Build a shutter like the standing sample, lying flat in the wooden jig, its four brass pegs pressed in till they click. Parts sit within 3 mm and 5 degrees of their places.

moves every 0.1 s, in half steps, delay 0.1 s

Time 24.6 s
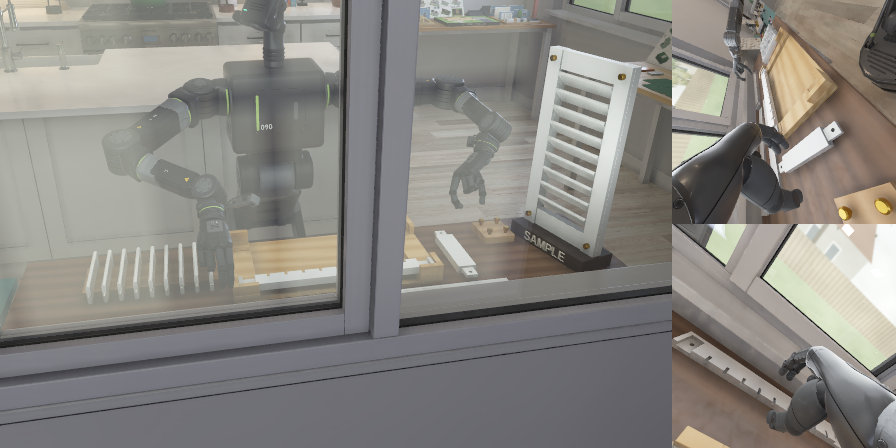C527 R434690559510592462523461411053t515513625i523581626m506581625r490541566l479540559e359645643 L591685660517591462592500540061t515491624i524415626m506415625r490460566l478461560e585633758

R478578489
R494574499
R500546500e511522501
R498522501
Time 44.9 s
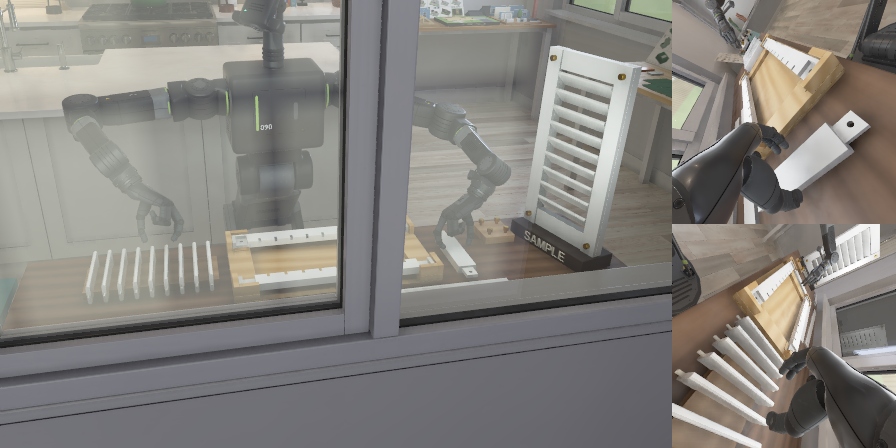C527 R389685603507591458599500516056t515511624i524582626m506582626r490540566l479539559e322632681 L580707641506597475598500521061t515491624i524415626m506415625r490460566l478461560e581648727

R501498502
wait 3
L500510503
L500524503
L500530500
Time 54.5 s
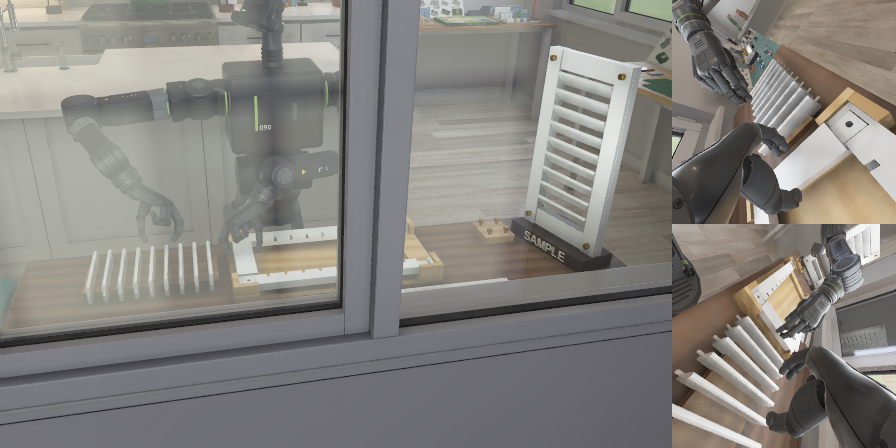C527 R389686603507591458599500516056t515511624i524582626m506582626r490540566l479539559e322632681 L440696615507597475597500525062t515493624i524416625m506416625r490460558l478460553e529648671

L584476525504466505500t500498501r500500503l501501505
L595490526504462505500r500500502l501501504
L597492525502462506500r500500502l501500504
L598492527502460506500r500500502l500500502e574498548
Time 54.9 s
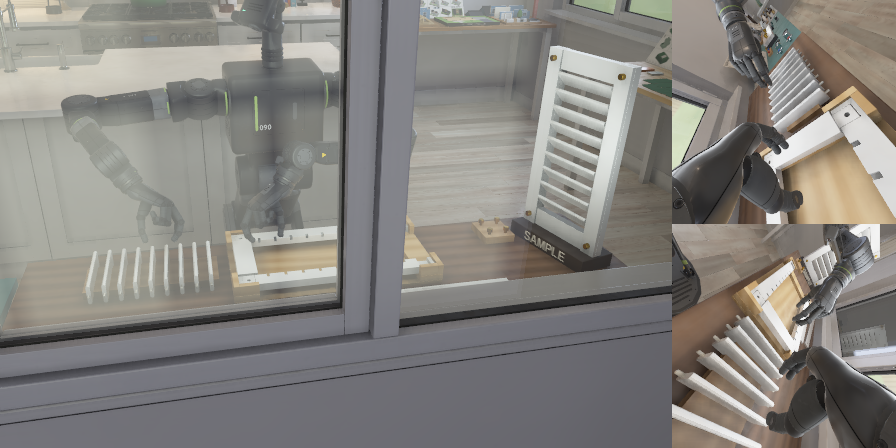C527 R389685603507591458599500516056t515511624i524582626m506582626r490540566l479539559e322632681 L458690619509597479588502548062t515492625i524415625m506415625r490460563l479461558e546649679

L595492526504460505500r500500502
L595492526504462505500r500500502
L595492526504462505500
L598492527502462506500
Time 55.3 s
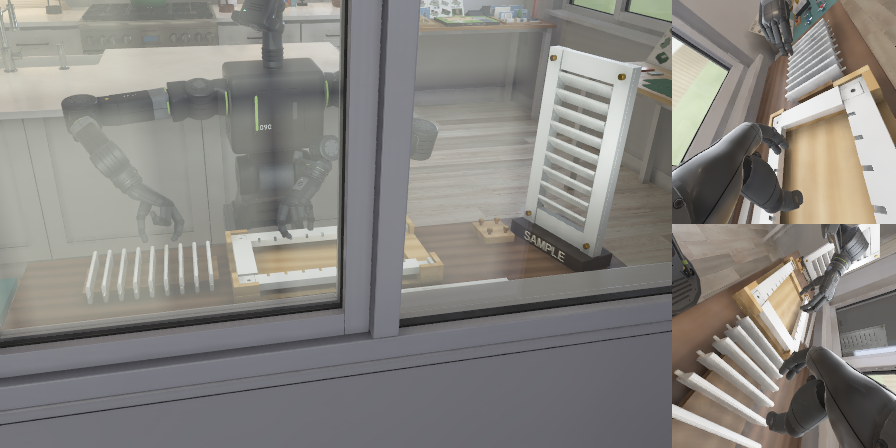C527 R389686603507591458599500516056t515511624i524582626m506582626r490540566l479539559e322632681 L478689624510598484570505571061t515492625i524415625m506415625r490460566l479461559e561649690

L597492525502462506500
L598492527504460505500e549490561
L597490525504460505500t500499500e546484561
L597492525504462505500
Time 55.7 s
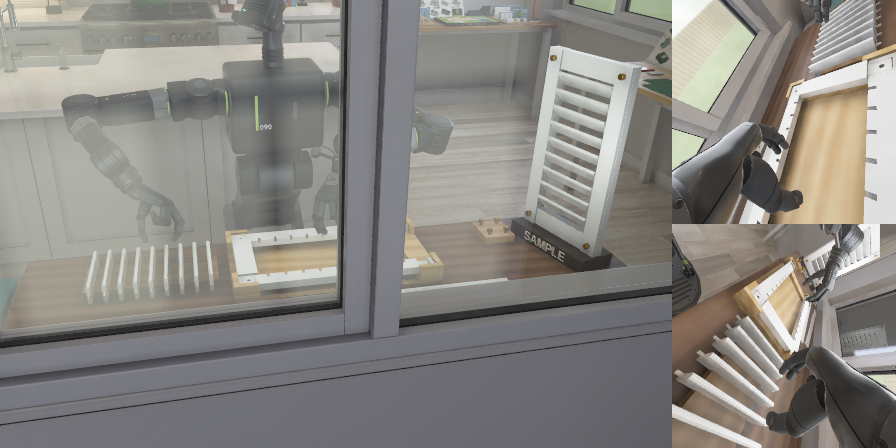C527 R389685603507591458599500516056t515511624i524582626m506582626r490540566l479539559e322632681 L497688629510599488550506587061t515492625i524415625m506415625r490460566l479461559e569648701

L598492527502462506500
L598492527502462506500
L595492526504462505500
L595492526504462505500
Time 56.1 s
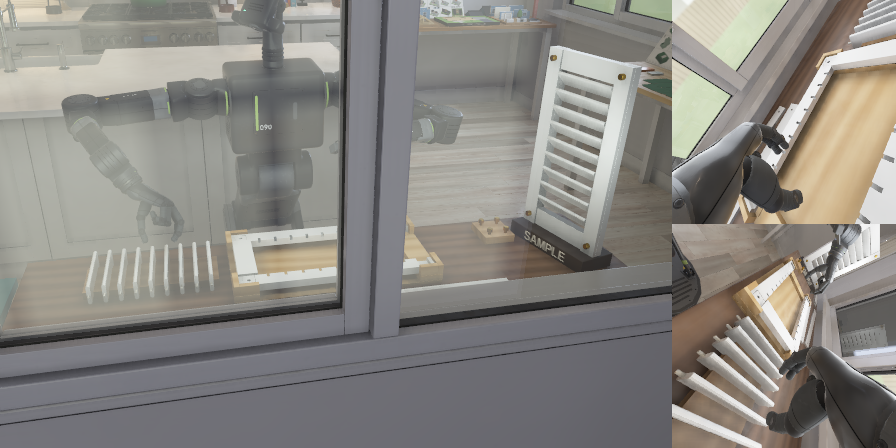C527 R389685603507591458599500516056t515511624i524582626m506582626r490540566l479539559e322632681 L520686635508599493519506598061t515491625i524415625m506415625r490460566l479461559e579645718

L598494527502460506500
L600492525502460506500
L597492525502462503500e515478554
L597492525502462503500e513476551
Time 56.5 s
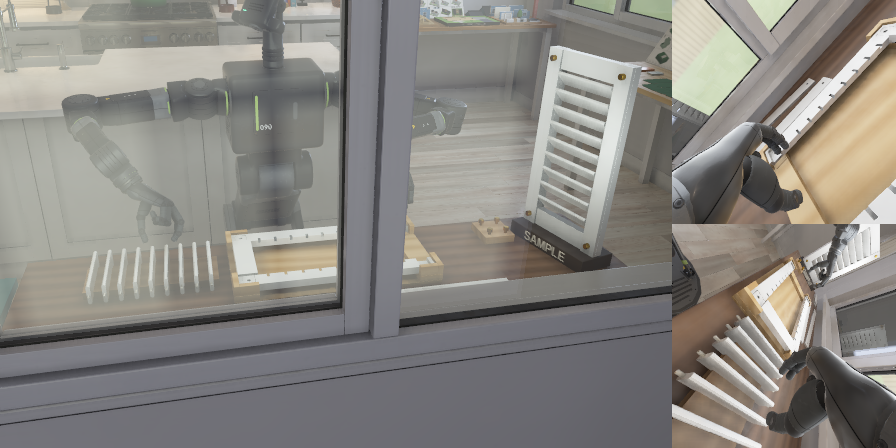C527 R389685603507591458599500516056t515511624i524582626m506582626r490540566l479539559e322632681 L541685640505600496490504599061t515491625i524415625m506415625r490460566l479461559e583642731

L597492525502462506500
L594492525502462506500
L584492522504466505500
L567494516502474503500
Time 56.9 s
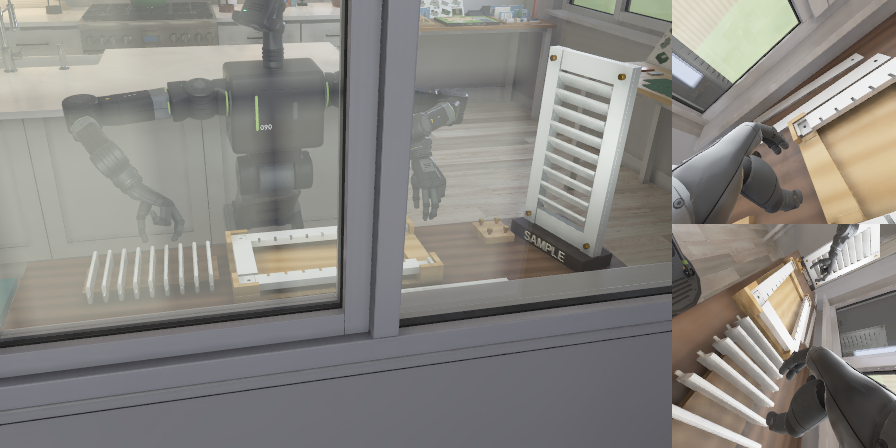C527 R389685603507591458599500516056t515511624i524582626m506582626r490540566l479539559e322632681 L558683645502600499466502594061t515491625i524415625m506415625r490460566l479461559e585639739

L544496511501482502500
L522498505
L507498502
L501498502500500500500
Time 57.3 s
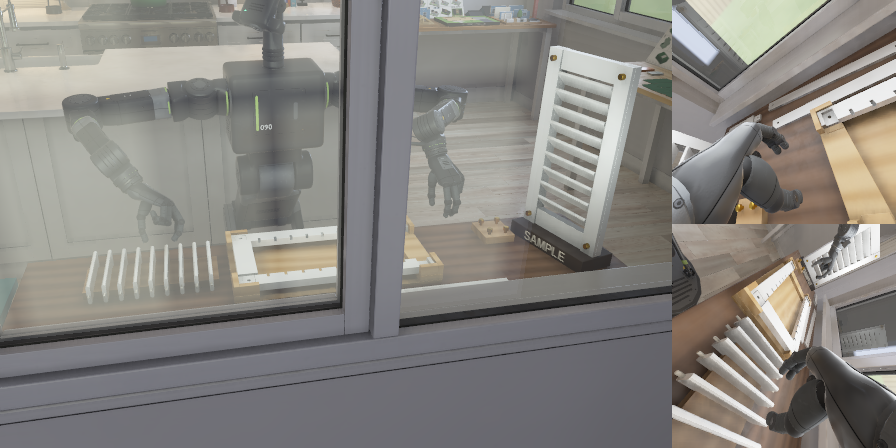C527 R389685603507591458599500516056t515511624i524582626m506582626r490540566l479539559e322632681 L569683647500600500453500588061t515491625i524415625m506415625r490460566l479461559e585638743

hold
B500501499
B502507489
B507518473
B511529455
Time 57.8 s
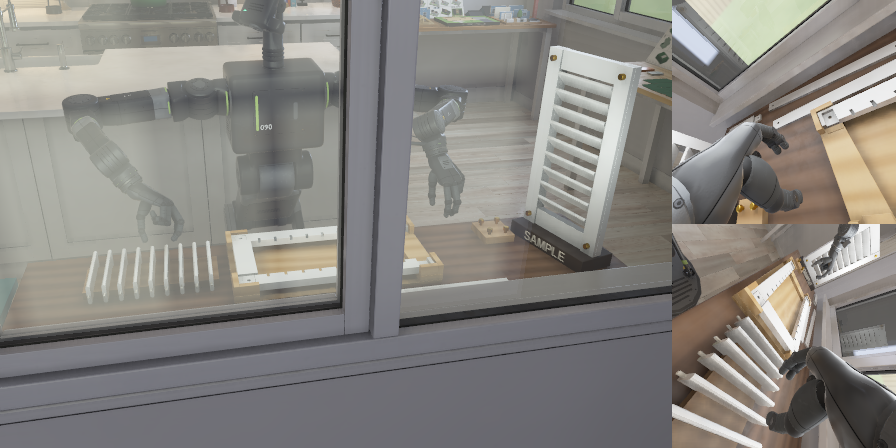C527 R388686604507591458599500515056t515511624i524582626m506582626r490540566l479539559e323632682 L568682646500600500454500589061t515491625i524415625m506415625r490460566l479461559e587638742

B514537444
B515539441
B514537444
B511529455
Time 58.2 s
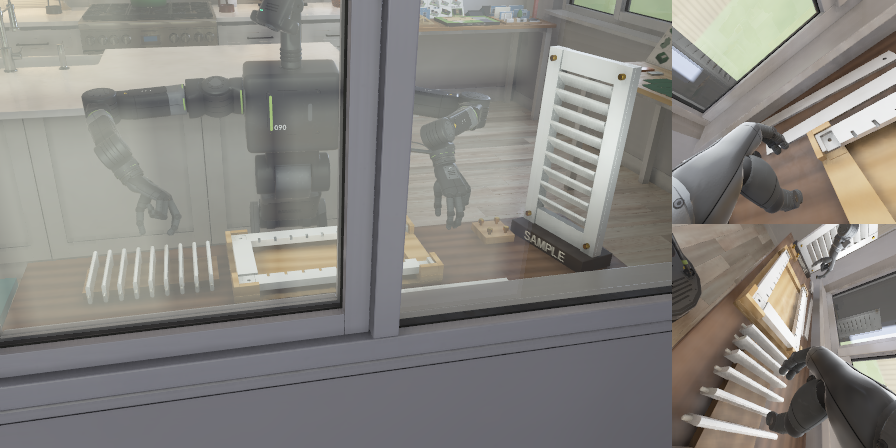C527 R385685614499591458600500498056t515511624i524582626m506582626r490540566l479539559e334632705 L569683624500600500470500595061t515491625i524415625m506415625r490460566l479461559e604638712

B507518472
hold
hold
hold
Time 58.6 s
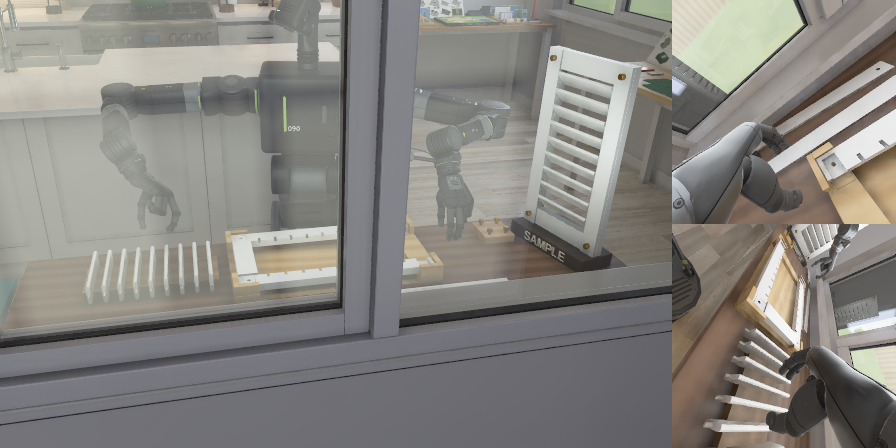C527 R383685618496591458600500491056t515511624i524582626m506582626r490540566l479539559e337632711 L568683615500600501477499597061t515491625i524415625m506415625r490460566l479461559e608638704

hold
hold
hold
hold
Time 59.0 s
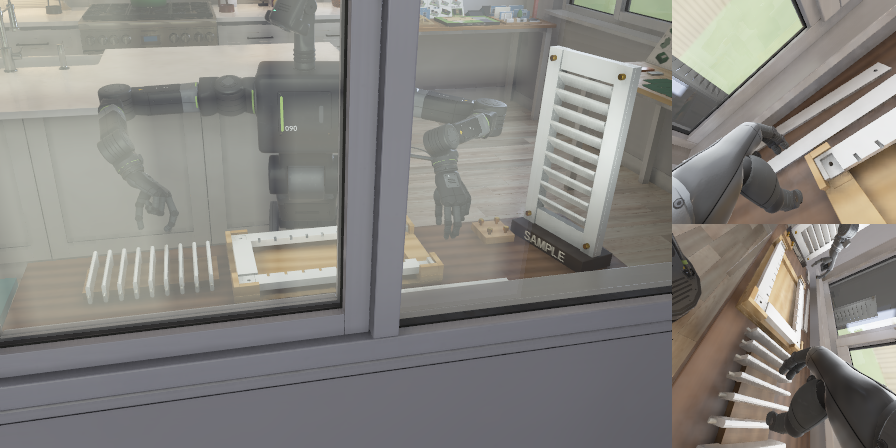C527 R382685619496591458600500491056t515511624i524582626m506582626r490540566l479539559e337632710 L567682616500600500477500597061t515491625i524415625m506415625r490460566l479461559e607638704

hold
L516502500499498496500
L537506499498494491500
L564512497496490488500
